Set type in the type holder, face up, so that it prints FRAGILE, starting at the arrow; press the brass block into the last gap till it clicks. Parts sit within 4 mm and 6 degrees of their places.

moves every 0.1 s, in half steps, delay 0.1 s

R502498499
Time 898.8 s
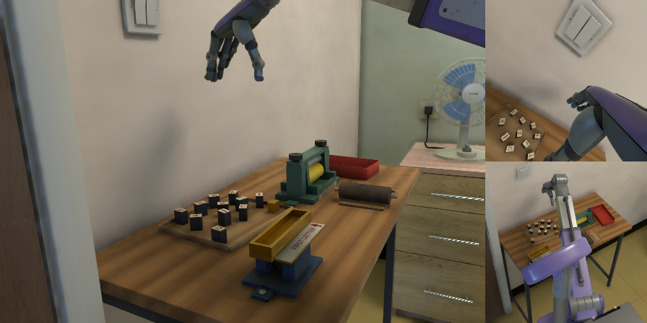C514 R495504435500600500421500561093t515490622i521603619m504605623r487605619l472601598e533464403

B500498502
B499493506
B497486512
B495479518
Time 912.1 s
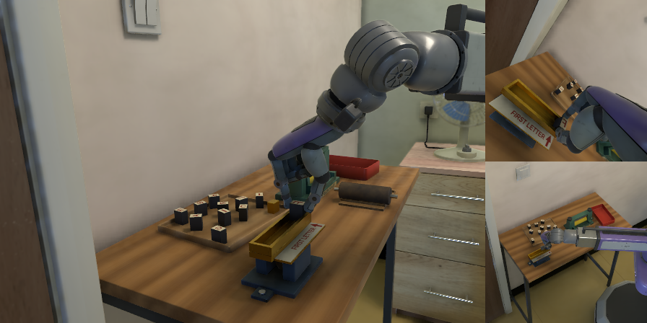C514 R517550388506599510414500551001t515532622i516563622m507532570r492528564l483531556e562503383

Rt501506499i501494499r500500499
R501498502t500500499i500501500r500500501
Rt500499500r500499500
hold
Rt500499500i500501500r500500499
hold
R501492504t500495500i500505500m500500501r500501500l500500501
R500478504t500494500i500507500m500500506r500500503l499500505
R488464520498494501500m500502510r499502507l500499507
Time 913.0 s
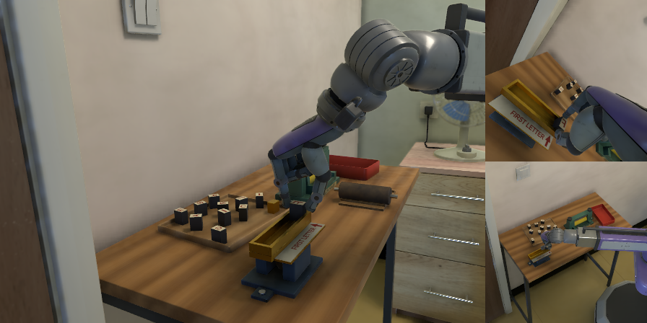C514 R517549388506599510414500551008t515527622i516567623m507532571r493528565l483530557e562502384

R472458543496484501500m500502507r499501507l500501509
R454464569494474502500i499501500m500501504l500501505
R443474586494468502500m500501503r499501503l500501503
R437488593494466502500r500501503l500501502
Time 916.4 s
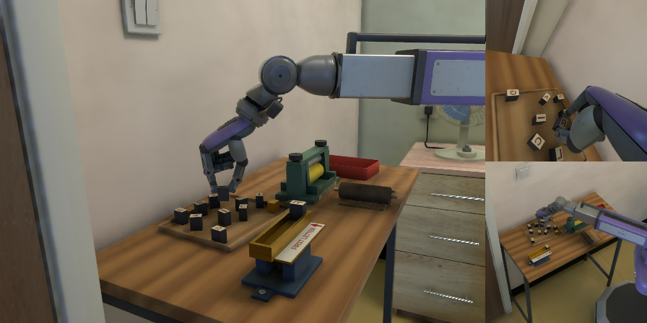C514 R488553427501600500400501500001t515532622i516563622m507533578r492529570l484530560e540504432

R553436409498532490500m500499496r500500496l500500498
R560456400498536488500
R565474396498538488500m500500497r500500497
R565486396498538488500
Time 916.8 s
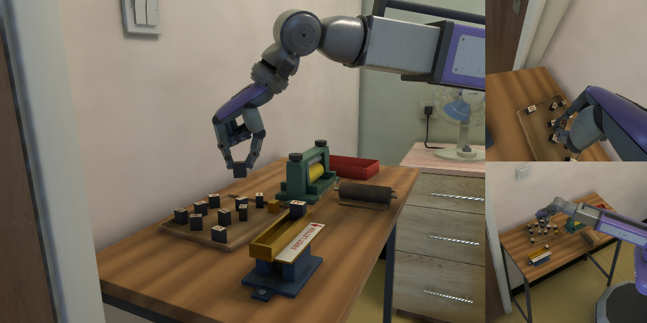C514 R497539411506600498402506520001t515532622i516563622m507531573r492529566l484531557e547492415

R562500399496536489500t502512496m500501498r500500497
R556512405496532489500
R546526424496526491500
R533536446497520493500
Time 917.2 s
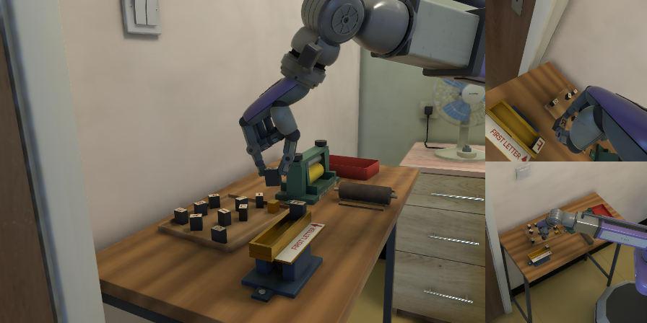C514 R510539392512599494411514543001t515532622i516563622m507532571r492528565l484531556e553490395

R518536474
R507526491
R502512499
R501504502
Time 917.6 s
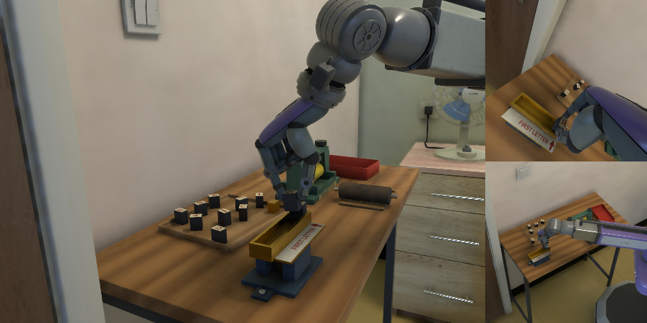C514 R514545384515599492415517550001t515532622i516563622m507532571r492528565l483531556e555495388

hold
hold
R501502502500502500500
R501504504500504500500
R501506504
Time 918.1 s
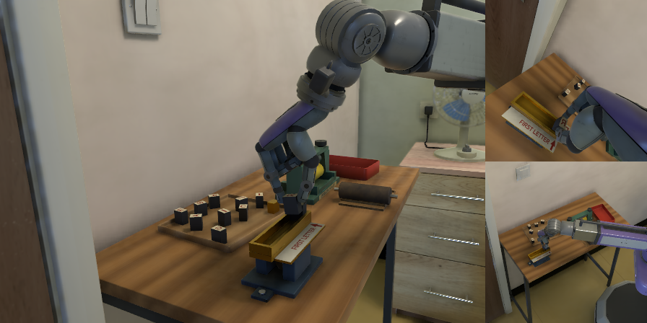C514 R514546384515599492415517550001t515532622i516563622m507532571r492528565l483531556e555496388

R501506504
R499506503
R499502503503500501500
R501502502505500507500
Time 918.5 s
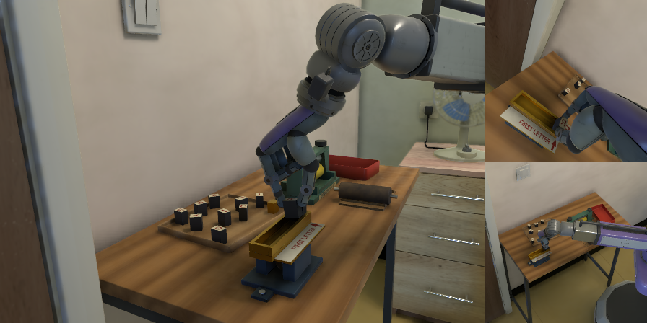C514 R514548384515599491416517552001t515532622i516563622m507532571r492528565l483531556e555497388

R504504500507500512500
R509508501508500516500
R509510501510500515500
R507510502510500513500
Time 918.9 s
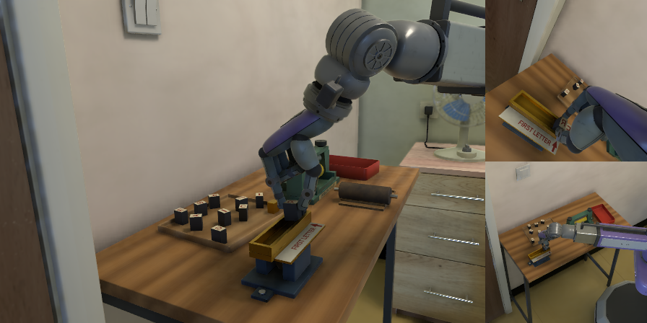C514 R515549384508600495415509552001t515532622i516563622m507532571r492528565l483531556e558499386

R504506500506500510500
hold
hold
R501500502
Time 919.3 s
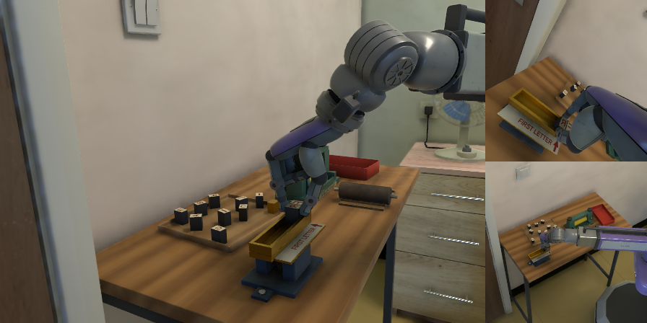C514 R515550384501600500415501552001t515532622i516563622m507532571r492528565l483531556e563502385

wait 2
Rt501506498i501495499r500500499
R501498502t500499500i500499500r500500501l500500501
Ri500501500r499500500l500500499
Rt500499500r500500499l500500499
Ri500501500r500500499l501500500
R501496502t500499500l500500501
R500486504t500496500i500504500
R494472507500498500500
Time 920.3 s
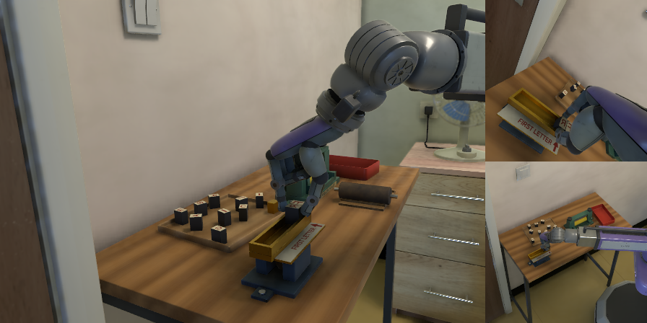C514 R515550385501600500415501552005t515529622i516566623m507532571r492528565l483531556e563502385

R473460524500488500500t500495500i500504500m500500504r500500503l500500502
R449458541500480500500i499503500m500500507l500500508
R430468557499472503500m500502510r499502507l500500506
R420482565499466503500m500502507r499501506l499501509
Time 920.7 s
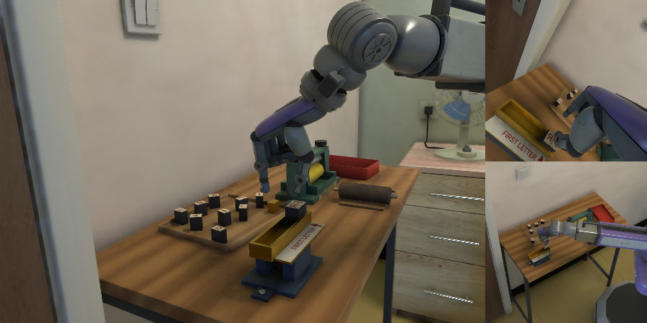C514 R509543390501600500411501545012t515524622i515570623m507532576r492528568l483531561e559497389

R415496569501464502500t500499500i500501500
R411504569500464500500m500501503r500501503
R413514568500466500500m500501503r500501503
R417524567499466503500m500501503r500501503l500501502
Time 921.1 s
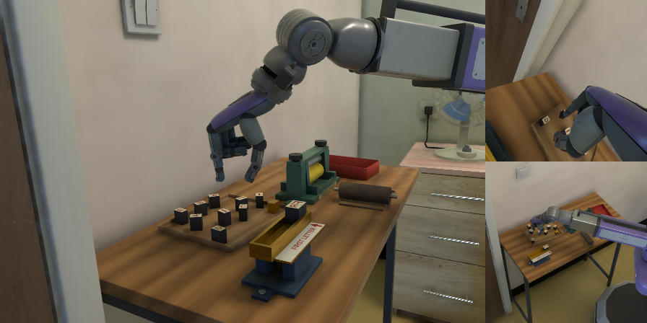C514 R492542402501600500402501522014t515524622i515571623m507534582r491530575l482531567e545495404

R425538561499468503500m499502504l500501502
R437552552499474503500l500501503
R458562536499482503500m500501502r500501501
R479560519
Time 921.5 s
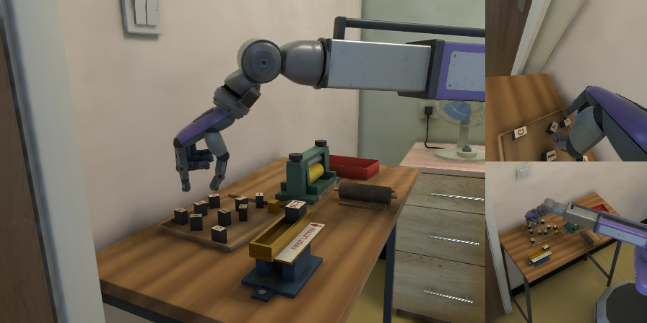C514 R477551413500600500400500502016t515523622i515571623m506536586r491531578l481532570e531501418

R494544507500496500500
R501530502
R502512499
hold
